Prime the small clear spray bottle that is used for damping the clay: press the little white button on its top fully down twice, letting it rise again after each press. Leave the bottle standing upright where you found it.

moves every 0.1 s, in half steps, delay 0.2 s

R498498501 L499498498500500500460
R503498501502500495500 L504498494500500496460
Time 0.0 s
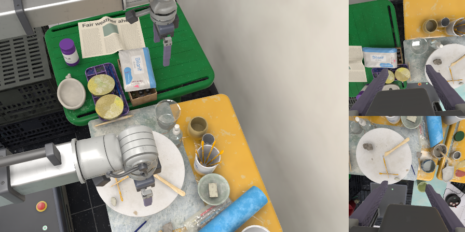C563 R491694302500600500533500406080e467631295 L500694403500600500533500406080e476631394

R511498504504500489500 L510496484504502489460
R518496505506502481500 L519496471506504479460
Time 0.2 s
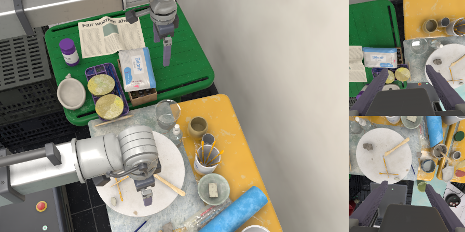C563 R492694303501600500533500406080e467631295 L500694403501600500533500406076e476631394

R526492507509502473500 L527492460507506472460
R531486509510502466500 L532486451508508465460
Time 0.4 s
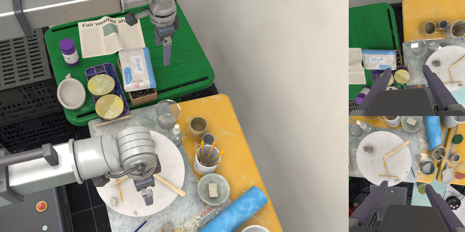C563 R493694303504600501533500406080e466631295 L501694401504600501533500405062e475631393

R535480512513502463500 L534480446508508463460
R535474512512502461500 L533474444510508462460
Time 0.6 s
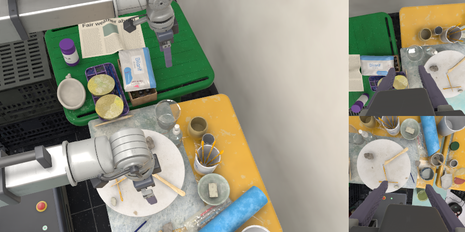C563 R495694304514599505532500405080e464631294 L504694397514599503531499405044e472631389

R535468512514502460500 L533468444509508460500
R532462511513502458500 L528464444509510460500
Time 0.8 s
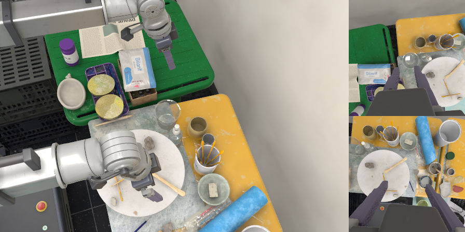C563 R499692305526596509532500405080e460631293 L507692392527596506528498404026e468631383

R531456509513502458500 L526458443509510460500
R526450507511502459500 L521452443509510460500
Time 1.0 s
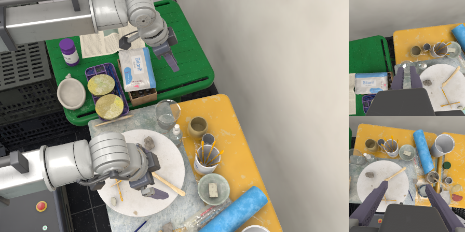C563 R502689306539591512531500405080e455631292 L511689386539592508525498403008e463631377

R523444506512502461500 L518446445509508460500
R521442506513502463500 L512444447508508461500
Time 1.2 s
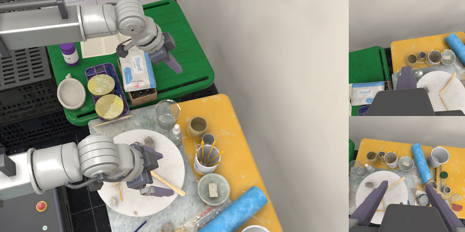C563 R505685307551585516530499405080e451631290 L513685381551585510521498402000e458631371

R517440503512502465500 L509442449507508463500
R512446503511502468500 L503448456507508468500
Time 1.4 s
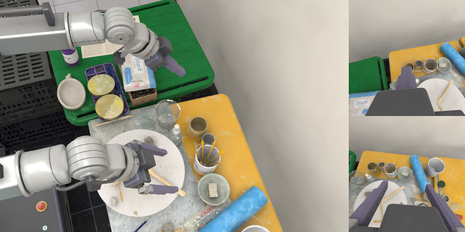C563 R508679308561577519530499404080e446631289 L515680375562578511518499402000e452631366

R505456502507500474500 L501458466506506475500
R503470501505500482500 L500472478503502483500
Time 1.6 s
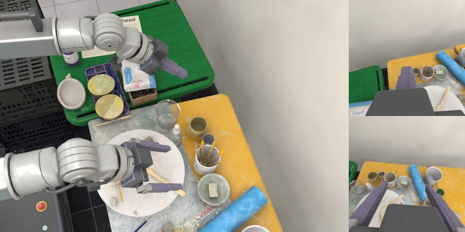C563 R509674308570568521529500404080e443631288 L516675371571569510515499401000e447631361

hold
L499494498501500497500
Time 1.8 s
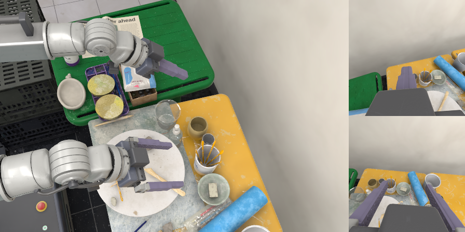C563 R510670308575562523529500404080e440631287 L516671367576564510513500401000e444631358

hold
hold
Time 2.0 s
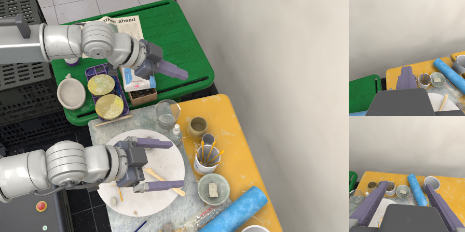C563 R510669308576560523529500404080e438631287 L516670367578562511514500401000e442631357

hold
hold
hold
L498498501
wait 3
R498500501 L500500500
R498508501e500508500 L500508500e500508500
R500518500e500520500 L500518500e500520500
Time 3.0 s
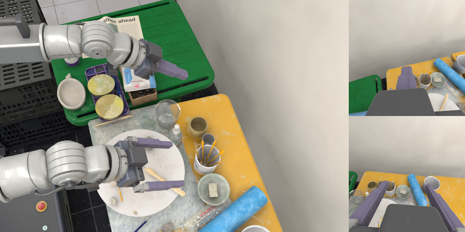C563 R510669308576561523529500404080e438631287 L516670367578562511514500401000e442631357

R500528500e500532500 L498528501e498532501
R500538500e502538499 L498538501e500538500
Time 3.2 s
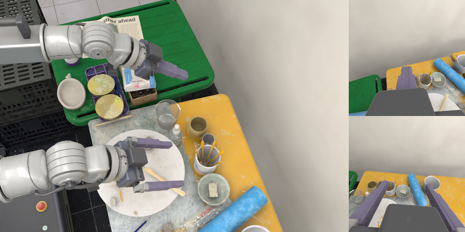C563 R510670308576561523529500404080e438632287 L516671367578562511514500401000e442632357

R498546501e502546499 L498546501e501546502
R498556501e504550500 L500556500e504550500
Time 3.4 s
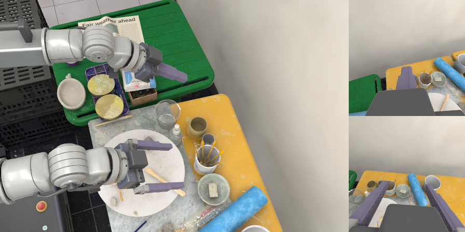C563 R510673308576560523529500404080e438635287 L516674367578562511514500401000e442635357

R500564500e507550501 L500564500e507550501
R500558500e505550502 L500558500e504550500
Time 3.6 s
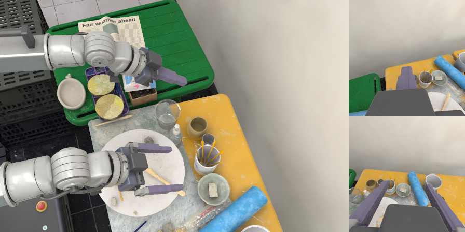C563 R510678308576561523529500404080e438639287 L516679367578562511514500401000e442639357

R500556500e503550501 L499556498e503550501
R497552499e500550500 L497552499e500550500
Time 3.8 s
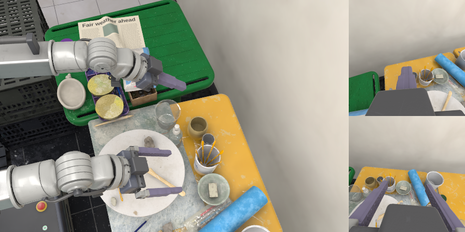C563 R510684308575562522529500404080e439644287 L516685367577563511514500401000e443644357

R498554501e502550499 L498556501e501550502
R500554500e502550499 L498554501e501550502
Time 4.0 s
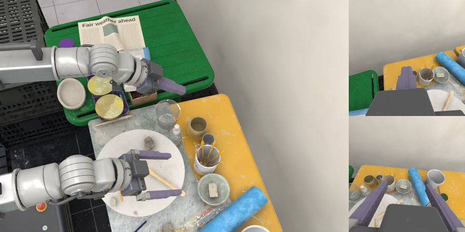C563 R510689308575562522529500404080e439649287 L516690367577563511514500401000e443649357

R500554500e503548501 L500554500e503548501
R500554500e502550499 L500554500e500550500
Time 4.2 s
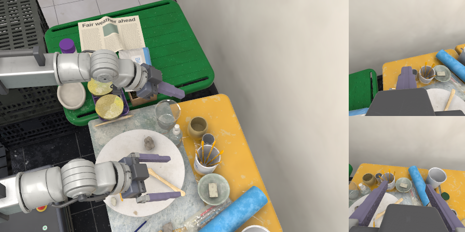C563 R510694308575562522529500404080e439654287 L516695367577563511514500401000e443654357

R498554501e500550500 L500554500e503550501
R498554501e500550500 L500554500e500550500
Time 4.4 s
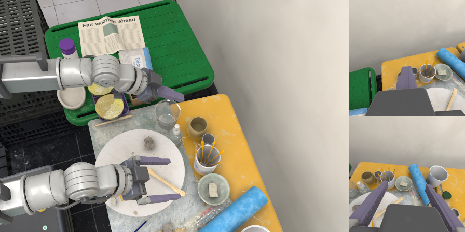C563 R510699308575562522529500404080e439659287 L516700367577563511514500401000e443659357

R498554501e500550500 L498552501e500550500
R500554500e502550499 L498554501e500550500
